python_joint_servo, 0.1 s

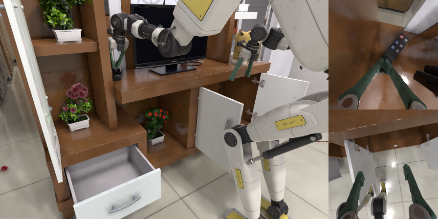R joints 24 19 -34 128 3 -97 36, 391 -180 658, 26 0 -97, 0 -100 0, 124. L joints 68 4 7 72 25 -84 150, 764 420 717, 37 8 -93, 8 -100 -6, 0. Torso joints 338. Camera -322 783 980, 76 -48 -43, -53 -85 0
right.servo_j([0.422, 0.331, -0.597, 2.240, 0.048, -1.701, 0.625])
right.gripper.move(0.124)
left.servo_j([1.191, 0.062, 0.118, 1.257, 0.440, -1.458, 2.626])
left.gripper.move(0.000)
torso.move(0.338)

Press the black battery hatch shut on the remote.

right.servo_j([0.423, 0.332, -0.599, 2.239, 0.047, -1.701, 0.627])
left.servo_j([1.163, 0.057, 0.108, 1.254, 0.499, -1.423, 2.606])
left.gripper.move(0.001)
